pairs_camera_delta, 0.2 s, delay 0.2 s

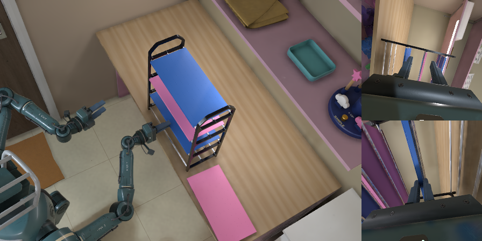R -61 17 1791, 86 -42 28, -5 48 88, 10. L -348 -62 1693, 69 -57 45, 12 -52 -85, 45. Base. Camera 1728, 8 -49 -87

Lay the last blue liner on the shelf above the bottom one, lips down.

R: position x=+0 y=+0 z=+0 rotation rx=-0.1 ry=-0.5 rz=-0.1 grip=+19 | L: position x=+0 y=+0 z=+0 | base forward=+0 left=+0 turn_left=+0.0
